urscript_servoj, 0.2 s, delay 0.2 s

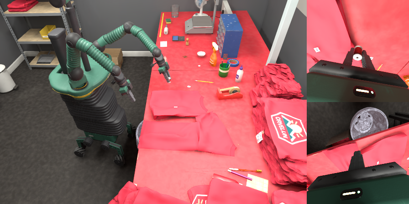R joints 29 14 24 122 -4 25 -9, 498 -240 204, 34 4 -94, -9 100 1, 0. L joints 23 57 45 80 -56 40 33, 678 142 127, 37 -4 -93, 11 99 0, 27. Torso joints 633. Base. Camera 1000 -1343 1275, -22 70 -68, 97 26 -5
servoj([0.5006, 0.2526, 0.4116, 2.1270, -0.0691, 0.4374, -0.1497]) # right
rq_move(255) # right
servoj([0.4003, 0.9973, 0.7850, 1.4017, -0.9844, 0.7068, 0.5684]) # left
rq_move(193) # left
set_torso([0.633])
set_base([0.000, 0.000, 0.0000])

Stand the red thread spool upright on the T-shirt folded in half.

servoj([0.5305, 0.2658, 0.4189, 2.1202, -0.0506, 0.4359, -0.1886]) # right
servoj([0.3785, 0.9976, 0.7794, 1.3921, -0.9885, 0.7166, 0.5824]) # left
rq_move(255) # left
set_base([0.009, -0.031, -0.0093])
